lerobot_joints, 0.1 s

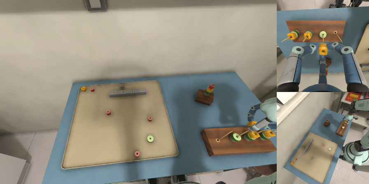R joints 54 -2 124 10 53 -117, 197 -273 1008, 0 1 -100, 55 84 0, 25, tips 0 -20 146, 18 10 147, -19 10 146. Torso joints 228. Base. Camera 50 202 1469, 61 -7 -79, -11 -99 0
{"j1.pos": 54.3, "j2.pos": -2.1, "j3.pos": 124.1, "j4.pos": 10.0, "j5.pos": 53.0, "j6.pos": -116.7, "grip.pos": 18, "thumb_x.pos": 0.0, "thumb_y.pos": -19.8, "thumb_z.pos": 146.4, "index_x.pos": 18.0, "index_y.pos": 10.2, "index_z.pos": 146.5, "middle_x.pos": -19.0, "middle_y.pos": 10.4, "middle_z.pos": 146.1, "t1.pos": 228.5, "forward.pos": 0.0, "left.pos": 0.0, "turn_left.pos": 0.0}

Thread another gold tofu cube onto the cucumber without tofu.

{"j1.pos": 54.7, "j2.pos": -1.5, "j3.pos": 126.3, "j4.pos": 10.4, "j5.pos": 50.3, "j6.pos": -117.7, "grip.pos": 7, "thumb_x.pos": 0.0, "thumb_y.pos": -17.2, "thumb_z.pos": 144.9, "index_x.pos": 14.0, "index_y.pos": 7.6, "index_z.pos": 145.0, "middle_x.pos": -16.5, "middle_y.pos": 8.7, "middle_z.pos": 145.1, "t1.pos": 228.5, "forward.pos": -0.1, "left.pos": -0.2, "turn_left.pos": 0.0}
